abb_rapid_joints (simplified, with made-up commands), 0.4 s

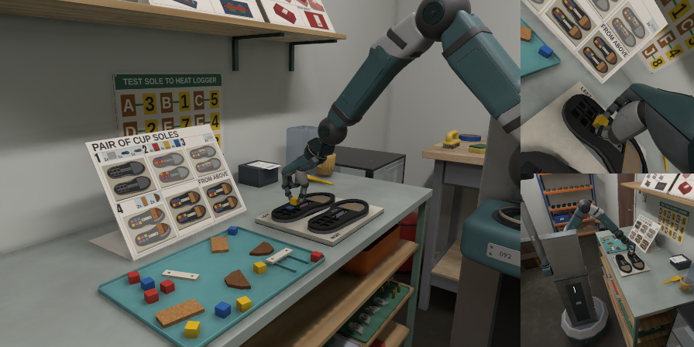R joints 95 32 110 1 -9, 16 -572 70, -10 0 -100, 4 -100 0, 7, tips 15 32 124, 15 63 125, 7 45 63. Torso joints 630. Base. Camera 889 53 422, -73 -64 -25, -66 75 0
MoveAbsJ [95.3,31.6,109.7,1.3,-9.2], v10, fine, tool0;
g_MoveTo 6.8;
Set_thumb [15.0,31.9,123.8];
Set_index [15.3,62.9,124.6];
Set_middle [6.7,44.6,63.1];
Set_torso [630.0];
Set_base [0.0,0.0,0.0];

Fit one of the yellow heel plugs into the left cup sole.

MoveAbsJ [96.2,32.9,109.5,-0.1,-9.8], v40, fine, tool0;
g_MoveTo 0.0;
Set_thumb [16.2,41.3,121.4];
Set_index [16.7,53.2,121.7];
Set_base [0.1,0.0,0.0];
